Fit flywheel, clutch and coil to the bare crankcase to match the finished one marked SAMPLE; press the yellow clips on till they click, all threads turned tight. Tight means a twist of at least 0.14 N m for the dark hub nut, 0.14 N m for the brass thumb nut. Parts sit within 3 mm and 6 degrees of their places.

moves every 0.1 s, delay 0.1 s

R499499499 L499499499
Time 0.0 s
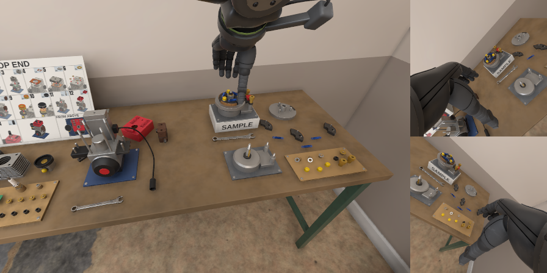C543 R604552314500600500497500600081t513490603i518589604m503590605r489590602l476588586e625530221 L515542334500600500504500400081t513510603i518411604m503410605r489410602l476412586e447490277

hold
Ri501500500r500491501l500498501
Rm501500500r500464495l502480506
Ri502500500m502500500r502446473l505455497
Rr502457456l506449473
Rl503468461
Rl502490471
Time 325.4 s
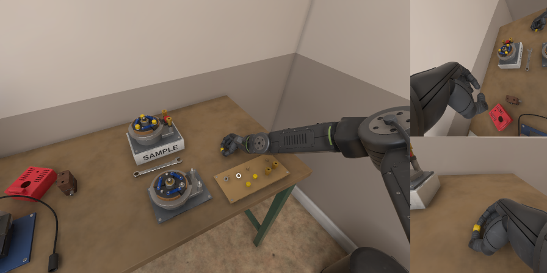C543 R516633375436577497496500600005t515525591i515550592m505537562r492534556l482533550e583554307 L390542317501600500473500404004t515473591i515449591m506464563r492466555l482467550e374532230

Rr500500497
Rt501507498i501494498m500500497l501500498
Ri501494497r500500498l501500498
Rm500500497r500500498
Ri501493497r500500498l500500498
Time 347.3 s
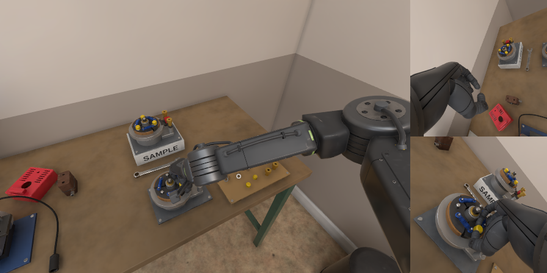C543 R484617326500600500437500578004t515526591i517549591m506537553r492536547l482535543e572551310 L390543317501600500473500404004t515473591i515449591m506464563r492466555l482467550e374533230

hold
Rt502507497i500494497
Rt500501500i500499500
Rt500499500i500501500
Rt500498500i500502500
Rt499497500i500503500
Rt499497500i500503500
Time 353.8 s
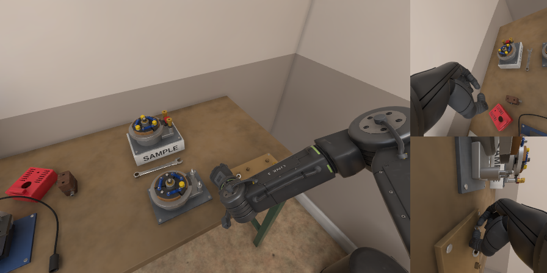C543 R518631341541573555423495564004t515527590i516549592m506537559r492534553l483533548e579555308 L390543317501600500473500404004t515473591i515449591m506464563r492466555l482467550e374533230

Rr500501499l500501499
Ri501497498
hold
hold
hold
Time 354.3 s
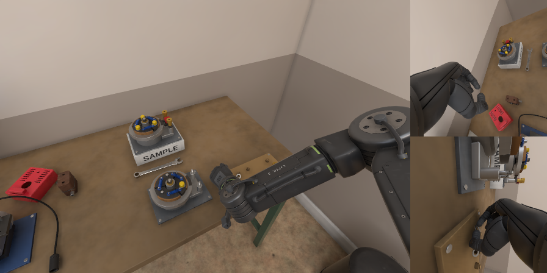C543 R518631341541573555423495564004t515526590i515549592m506537557r492534551l482534546e579555308 L390543317501600500473500404004t515473591i515449591m506464563r492466555l482467550e374533230

hold
hold
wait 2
R500496498
R500491497499499500500
R500488498495498502500
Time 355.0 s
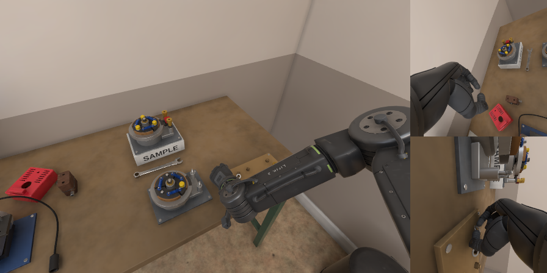C543 R518630341541573555423495564004t515526590i516549592m506537557r492534551l482534546e579555308 L390543317501600500473500404004t515473591i515449591m506464563r492466555l482467550e374533230

R500487499491496505500
R500488499486495508500
R500489499484494510500e526490488
R500491498482493511500e526491487
R499492498482493511500
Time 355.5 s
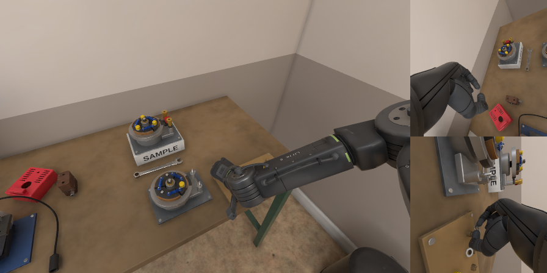C543 R517626340530585542419499559004t515526590i516549592m506537557r492534551l482534546e588549304 L390542317501600500473500404004t515473591i515449591m506464563r492466555l482467550e374533230

R498494497482493511500
R497496497482493511500t500503499i500496498r499500499
R497499497482493511500t500503499m500500499
R497501497482493511500t500501501i500500502m499499505r500499505l500499504e501488498
R499501498487495508500t500504501i500497501
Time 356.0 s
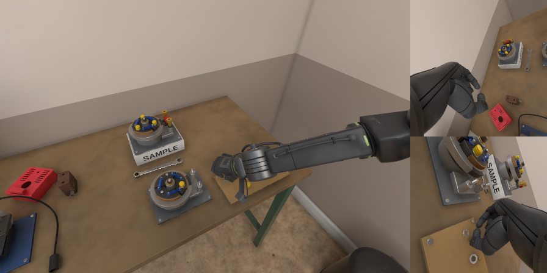C543 R515626339513597520413501550000t515529589i516545590m506537558r492534552l482533547e592544302 L390542317501600500473500404004t515473591i515449591m506464563r492466555l482467550e374533230

R500500499i500497501r500500504
Rt500504501m500501502
Rt500504500
Rt500504500
Rt500500499
R502500499498497501500t500498499i500501499
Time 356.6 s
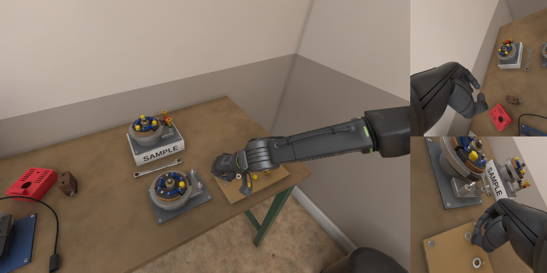C543 R515626338509599514412501548000t515534591i516544592m505537562r492534556l482533550e592543302 L390543317501600500473500404004t515473591i515449591m506464563r492466555l482467550e374533230

R503499498496494502500t500493501i499507500
R503499498493492503500t500490501i499513500e482472504
R505498500493491503500t500489501i499513500e478467504
R506497501493491503500e482475503
R504497503494492504500t499497499i499503500e500500500
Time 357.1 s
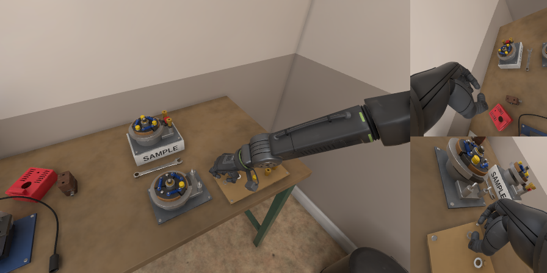C543 R516626338505600507408502539011t515523591i515556592m505537563r492534556l482533550e588536302 L390543317500600500473500404004t515473591i515449591m506464563r492466555l482467550e374533230

R503497502494492505500e518524496
R503498499495493504500t500500499
R504498498
hold
hold
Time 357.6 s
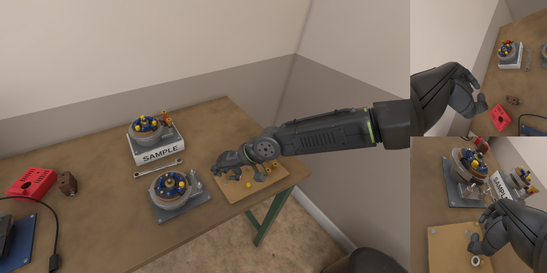C543 R516625338500600501405500530014t514521590i514558592m505537563r492534556l482533550e592540301 L390543317500600500473500404004t515473591i515449591m506464563r492466555l482467550e373533230

hold
hold
hold
R501505499
R500510499499500500500e500513502
R500515499e503520501
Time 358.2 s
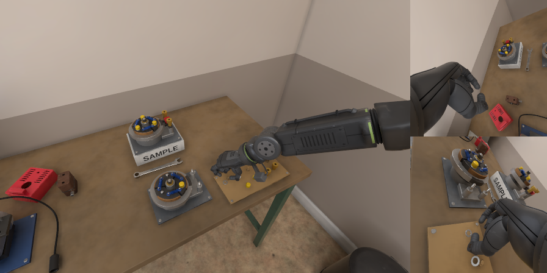C543 R517626338500600500405500530014t514521590i514558592m505537563r492534556l482533550e592542301 L390543317500600500473500404004t515473591i515449591m506464563r492466555l482467550e374533230

R500517499e503523501
R501516499e503520500
R501512499e502516500
R501507499e501511500
hold
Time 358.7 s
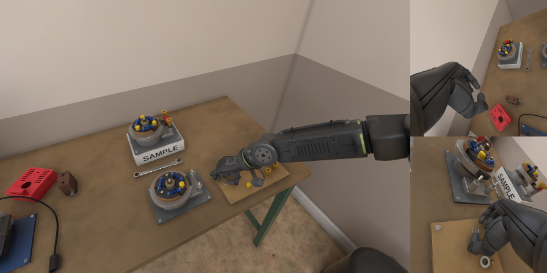C543 R516632338500600499405500530014t514521590i514558592m505537563r492534556l482533550e593549301 L390542317500600500473500404004t515473591i515449591m506464563r492466555l482467550e374533230

hold
hold
Rt500502500i500497500
Rt500505500i500495500
hold
Ri500495500
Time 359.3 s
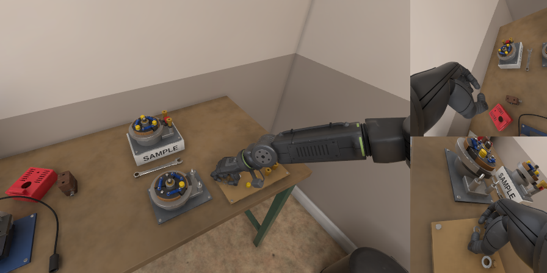C543 R516633338500600500405500530008t514525590i515554591m505537563r492534556l482533550e593549301 L390543317501600500473500404004t515473591i515449591m506464563r492466555l482467550e374533230

Ri500495500
Rt500501500
Rt500502500i500495500
Rt500499500i500499500
Rt501502498i501497498m500500498r500500498l500500499
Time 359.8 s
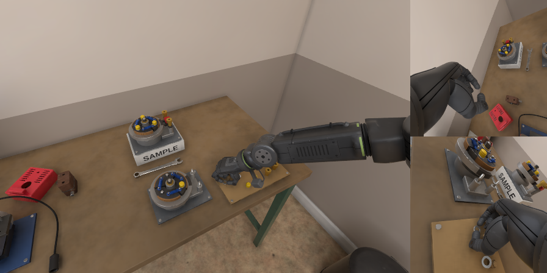C543 R516633338500600500405500530005t514526591i515550592m505537562r492534556l482533550e593549301 L390543317501600500473500404004t515473591i515449591m506464563r492466555l482467550e374533230

R501501499m500500497l500500498
Rt501504499i501496499r500500497
Rt500504499m500500497l501500498
Rr500500498l501501498
Rm500500497r500500498
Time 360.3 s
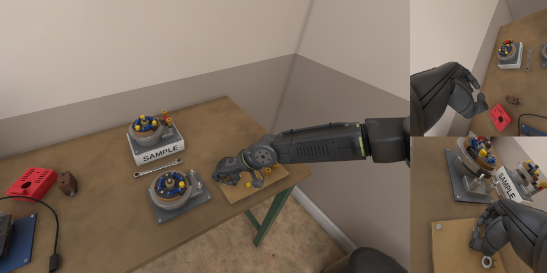C543 R516633338500600500405500530005t514526590i516549591m505537558r492534552l482533547e593549301 L390543317501600500473500404004t515473591i515449591m506464563r492466555l482467550e374533230

Rr500500498l500500498
hold
Rm500500498r500501498l500501498
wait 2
R501495499
R500490498
R498481498501498500500
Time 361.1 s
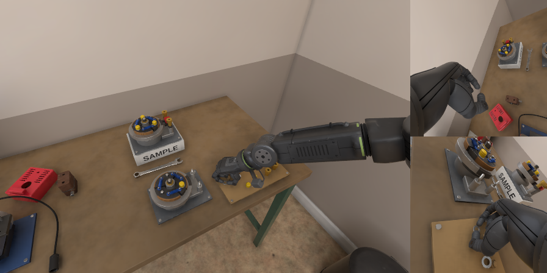C543 R516633338500600500405500530005t514526590i516549592m505537555r492535549l482534544e593549301 L390543317501600500473500404004t515473591i515449591m506464563r492466555l482467550e374533230

R494475496501495500500
R486470493500491500500
R478468489500487500500
R467468485500484500500e483491509
R458469481500481500500t501505498i500496498r500501499e475492513
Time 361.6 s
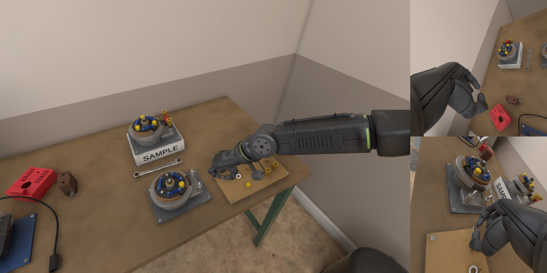C543 R512623337500600500402500522004t514526590i516549592m505537555r492535549l482534544e593546301 L390542317500600500473500404004t515473591i515449591m506464563r492466555l482467550e374533230

R451472478500479501500e470494515
R447475476500479501500
R445478475500479501500
R445481475500479500500
R448486476500480500500e455505514
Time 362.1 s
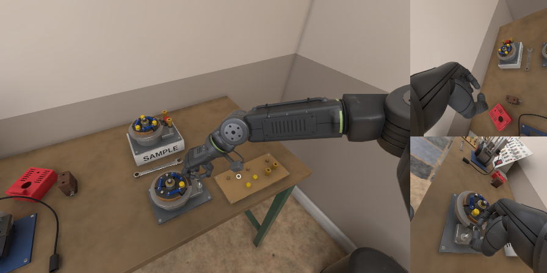C543 R490611327500600500401500490005t514526591i515549592m505537555r492535548l482534544e577544308 L390543317500600500473500404004t515473591i515449591m506464563r492466555l482467550e374533230

R452493478500482501500e455508512
R461502482500484501500e461512509
R471511486500487501500e470514506
R483516491500491501500
R492517495
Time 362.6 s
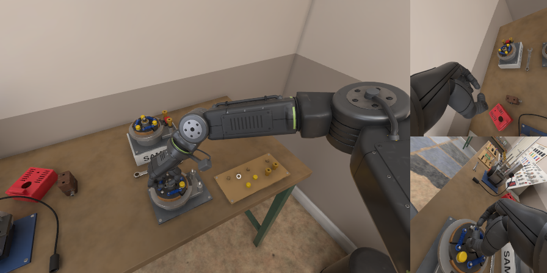C543 R473610320500600500406500467005t514526591i515549592m505537555r492535548l482534544e564547312 L390543317500600500473500404004t515473591i515449591m506464563r492466555l482467550e374533230

R498512497
hold
R501502499
hold
hold
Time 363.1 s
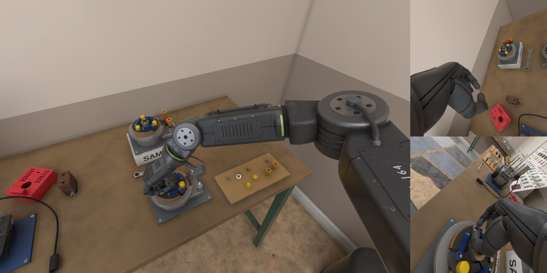C543 R471614319500600500407500463005t514526591i515549592m505537555r492535548l482534544e561550312 L390543317500600500473500404004t515473591i515449591m506464563r492466555l482467550e374533230

hold
R501499500500501500500
R501499500500503500500
R500500500500506500500
R500500500500507500500
R500501500500506500500
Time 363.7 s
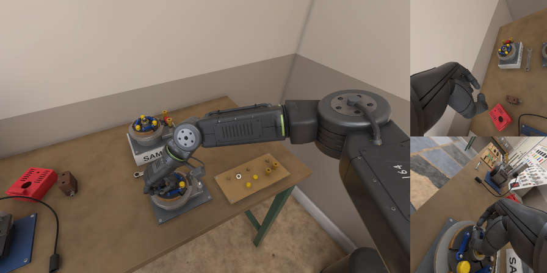C543 R471615319500600500405500467005t514526591i515549592m505537555r492535548l482534544e561550312 L390543317501600500473500404004t515473591i515449591m506464563r492466555l482467550e374533230

R501502500
hold
R501503499
R501503499
R501503499
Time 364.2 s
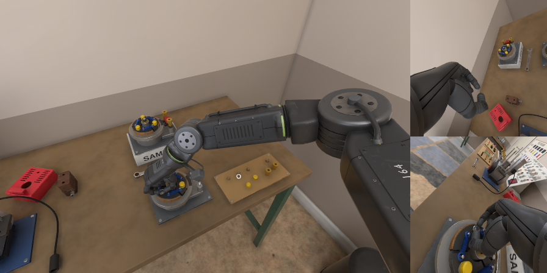C543 R471616319500600500404500471005t514526591i515549592m505537555r492535548l482534544e561549312 L390543317501600500473500404004t515473591i515449591m506464563r492466555l482467550e374533230

R501502499
hold
hold
hold
Rt500502500i500497499
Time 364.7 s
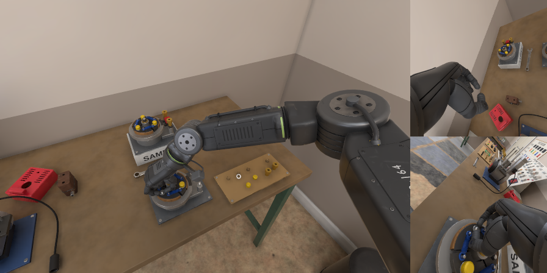C543 R471616319500600500404500471005t515526591i515549592m505537555r492535548l482534544e561550312 L390543317501600500473500404004t515473591i515449591m506464563r492466555l482467550e374533230

Rt499500500i500499500
Rt500499500i500501500
Rt500498500i500502500
Rt500497500i500503500
Rt500496500i500504500
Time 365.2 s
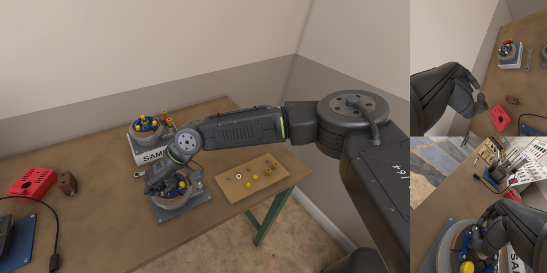C543 R471616319500600500404500471007t514524591i515550592m505537555r492535548l482534544e561550312 L390543317501600500473500404004t515473591i515449591m506464563r492466555l482467550e374533230

Rt500496500i499506500m500500503r500499502l500499502
Rt500498500m500500505r500498503l500498502
Rm500500505r500499505l501498503
Rm500500504
R501497499m500500503r500500503l500500501
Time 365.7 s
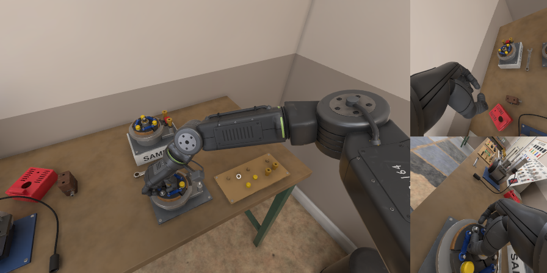C543 R471616319500600500404500471013t514521591i514556592m505537560r492534553l483532547e561550312 L390543317501600500473500404004t515473591i515449591m506464563r492466555l482467550e374533230

R501492499l500500501
R501485499r500500502l500500501
R501477499t500502500l500500502
R501473499e500484499
R501471499
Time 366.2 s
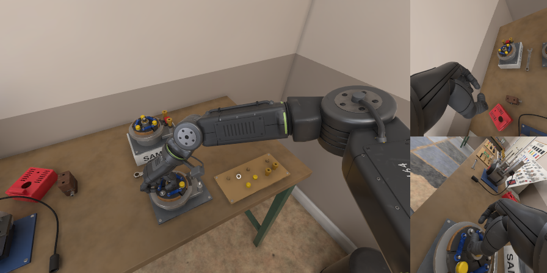C543 R471610319500600500404500471012t514522591i514556592m505537562r492534555l482532549e562546312 L390543317501600500473500404004t515473591i515449591m506464563r492466555l482467550e374533230

R501477499
R501486499
hold
hold
hold
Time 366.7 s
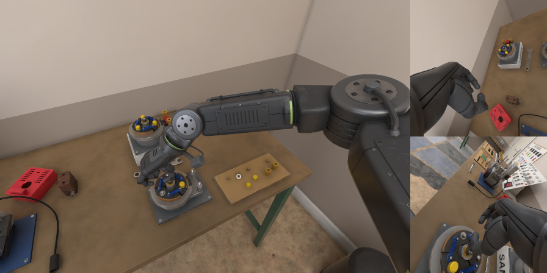C543 R471604319500600500404500471012t514522591i514556592m505537562r492534556l482532549e562543311 L390543317501600500473500404004t515473591i515449591m506464563r492466555l482467550e374533230

R508497501t500499500i500501500
R517496503500501500500
R529500506
R539506509e532504494
R549513511500501500500
R556516513500502500500
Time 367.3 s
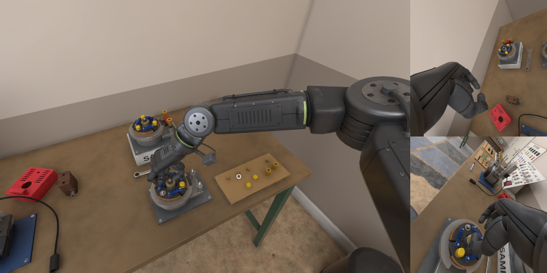C543 R478605321500600500404500472013t514521591i514557592m505537562r492534556l482532549e570544310 L390543317501600500473500404004t515473591i515449591m506464563r492466555l482467550e374533230

R561519514
R564521514500502500500e546516482
R565522514500502499500e543515480
R565522514500502499500e539513479
R563521515500502499500e535514479
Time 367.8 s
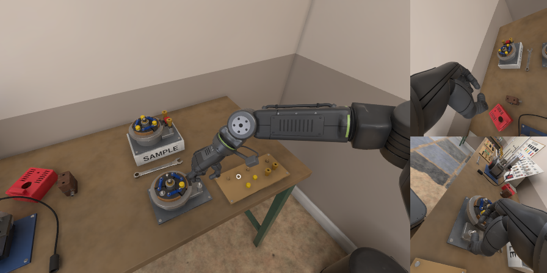C543 R503613327499600500403499475013t514521591i514557592m505537562r492534556l482532549e589550304 L390543317501600500473500404004t515473591i515449591m506464563r492466555l482467550e374533230

R559521514e532513478
R553519512500501500500e524513482
R546517510500501500500e519510485
R536515508
R527513506500501499500
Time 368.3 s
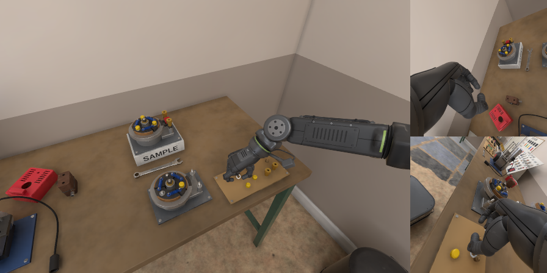C543 R528622334499600500403499477013t514521591i514557592m505537562r492534556l482532549e603556294 L390543317501600500473500404004t515473591i515449591m506464563r492466555l482467550e374533230

R516509503
hold
hold
hold
hold
R502504499
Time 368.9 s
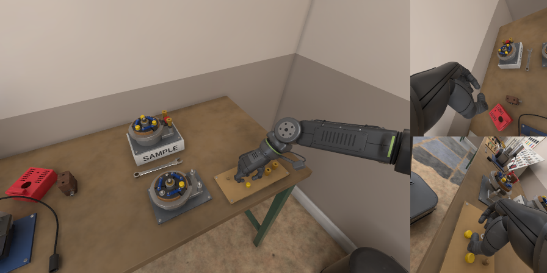C543 R534625335500600500402500478013t514521591i514557592m505537562r492534556l482532549e604557293 L390543317500600500473500404004t515473591i515449591m506464563r492466555l482467550e374533230

R503509499
R503514499
R503516499
R502516499
R501512499
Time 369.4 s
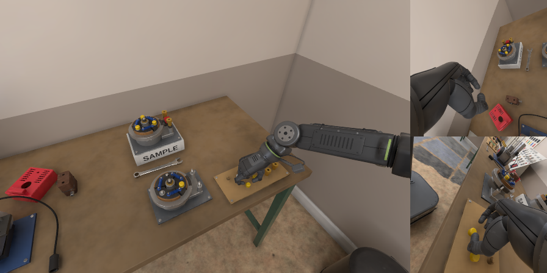C543 R534629335500600500403500478013t514521591i514557592m505537562r492534556l482532549e604559293 L390543317500600500473500404004t515473591i515449591m506464563r492466555l482467550e374533230

R501507499
R501503499
hold
hold
hold
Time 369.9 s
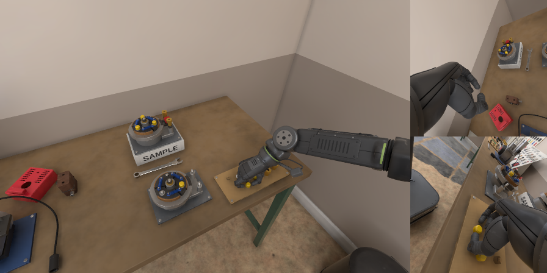C543 R534632335500600500403500478013t514521591i514557592m505537562r492534556l482532549e604561293 L390543317500600500473500404004t515473591i515449591m506464563r492466555l482467550e374533230

Rt500505500i501494500
hold
Ri500494500
Ri500494500
Rt500501500i500494500
Rt500498499i500498498
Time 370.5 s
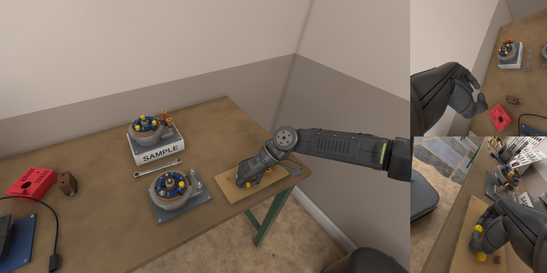C543 R534632335500600500403500478005t514526591i515550593m505537562r492534556l482532549e604561293 L390543317500600500473500404004t515473591i515449591m506464563r492466555l482467550e374533230

Rt501501498i501497497m500500499r500500499
Rt501505497i501496496m500500497r500500497l501500498
Rt501506497
Rt500507498i501494498m500500497
Rm500500497r500500498l500500498
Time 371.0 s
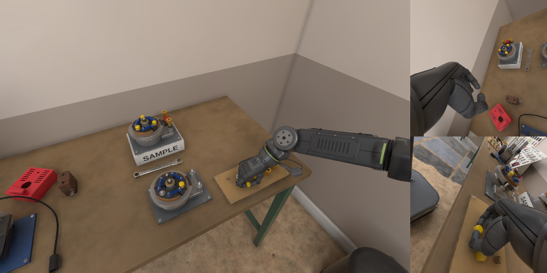C543 R534632335500600500403500478004t515526590i515549591m505537559r492534553l483532548e604561293 L390543317500600500473500404004t515473591i515449591m506464563r492466555l482467550e374533230

Ri501493497r500500498
Rm500500497r500500498l500500498
hold
Rt501507497m500500498r500500498l501501498
Rm500500498r500500498
R500499499
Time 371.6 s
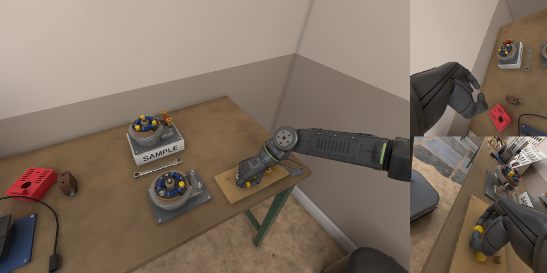C543 R534632335500600500403500478004t515526590i515549592m505537555r492534550l483533545e604561293 L390543317500600500473500404004t515473591i515449591m506464563r492466555l482467550e374533230

R500494499m500501498r499501498l500501499
R499489499
R494482498
R487479496500499500500
R476478493500498500500r500501499l499501499e491486509
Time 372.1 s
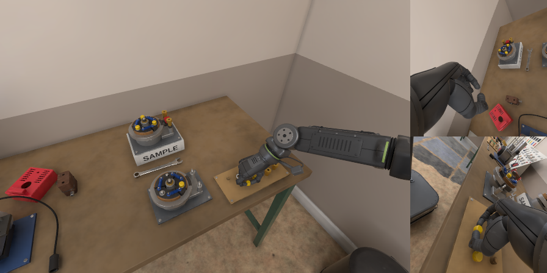C543 R534629335500600500402500478005t515526590i515549592m505538553r491535548l482534543e604559293 L390543317500600500473500404004t515473591i515449591m506464563r492466555l482467550e374533230

R466478490500497500500
R456479488500497500500
R449478486500496500500
R444478485500496501500e469488520
R442478484500496501500e464487522
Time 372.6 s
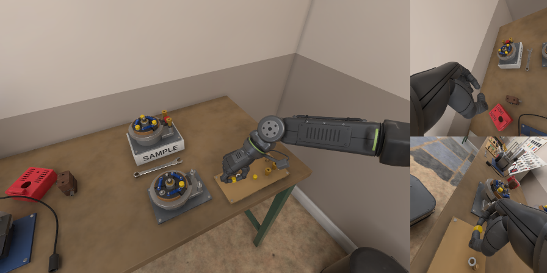C543 R519620332500600500403500474005t515526590i515549592m505538553r492536547l481535542e598554298 L390542317500600500473500404004t515473591i515449591m506464563r492466555l482467550e374533230

R441478484500496501500e461485521
R441478483500496501500
R441479483500496501500
R442480484500496501500
R444484485500497501500e453492514
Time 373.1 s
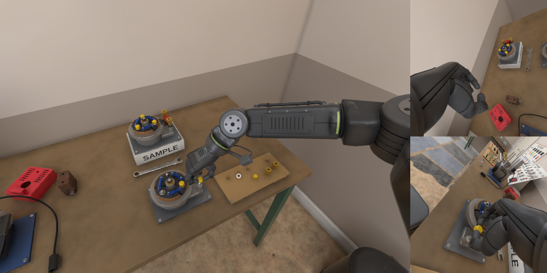C543 R494611325500600500405500468005t515526590i515549592m505538553r492536547l481535542e581548307 L390542317500600500473500404004t515473591i515449591m506464563r492466555l482467550e374532229

R449489485500497500500e455493511
R457499487500497500500e460498508
R467508490
R480515494501498501500
R491516497
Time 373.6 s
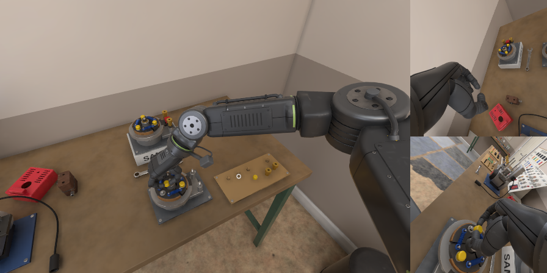C543 R474608320501600499407500464005t515526590i515549592m505538553r492536547l481535542e564546312 L390543317500600500473500404004t515473591i515449591m506464563r492466555l482467550e374533230

R498512498
hold
hold
hold
R501500499
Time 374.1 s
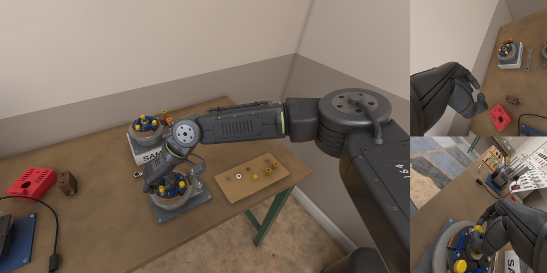C543 R471613319500600500407500463005t515526590i515549592m505538553r492536547l481535542e561549312 L390542317500600500473500404004t515473591i515449591m506464563r492466555l482467550e374532229

hold
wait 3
R500501499
R500503499
R501505499
R501505499
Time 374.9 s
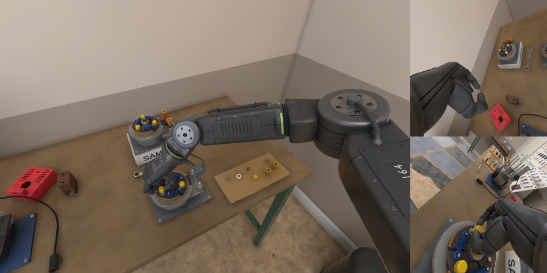C543 R471614319500600500407500463005t515526590i515549592m505538553r492536547l481535542e561550312 L390542317501600500473500404004t515473591i515449591m506464563r492466555l482467550e374532230

R501504499
R501503499
R501502499
R501502499
R501502499
